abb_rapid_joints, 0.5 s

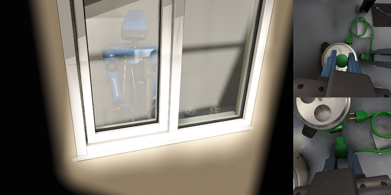R joints -33 22 90 -8 -87 17, 570 70 50, 42 11 -90, 25 -97 0, 26. L joints 3 41 70 35 -101 -70, 683 120 140, 13 -56 -82, -98 -22 -1, 26. Torso joints 606. Base. Camera 2212 365 1094, -92 -11 -39, -12 99 0
T_ROB_R: MoveAbsJ [-33.3,21.7,90.0,-8.1,-87.3,17.2], vmax, fine, tool0;
T_ROB_R: g_MoveTo 25.8;
T_ROB_L: MoveAbsJ [3.0,41.2,69.7,35.4,-101.2,-70.3], vmax, fine, tool0;
T_ROB_L: g_MoveTo 26.3;
Set_torso [605.9];
Set_base [0.0,0.0,0.0];

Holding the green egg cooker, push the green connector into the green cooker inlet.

T_ROB_R: MoveAbsJ [-33.7,23.1,86.5,-8.1,-85.3,17.7], vmax, fine, tool0;
T_ROB_R: g_MoveTo 1.4;
T_ROB_L: MoveAbsJ [2.9,40.7,68.1,34.6,-99.9,-71.0], vmax, fine, tool0;
T_ROB_L: g_MoveTo 0.0;
Set_torso [604.8];
Set_base [0.1,0.0,0.0];
